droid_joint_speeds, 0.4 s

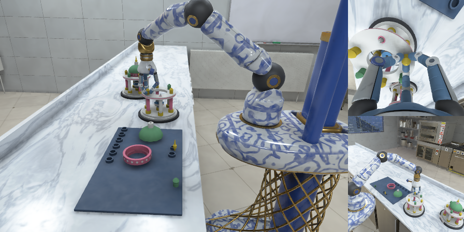R joints -2 47 -47 82 35 67 -41, 533 -243 145, -2 0 -100, 99 -15 -2, 13, tips 0 -14 146, 13 7 146, -14 8 146. Torso joints 580. Base. Camera 389 849 509, 1 -91 -41, -100 -2 2

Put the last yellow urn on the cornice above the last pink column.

[0.00, 0.01, 0.01, 0.00, 0.00, -0.01, 0.00, 0.89, 0.000, -0.014, 0.005, 0.014, 0.009, 0.004, -0.014, 0.010, 0.005, 0.000, 0.000, 0.000, 0.000]
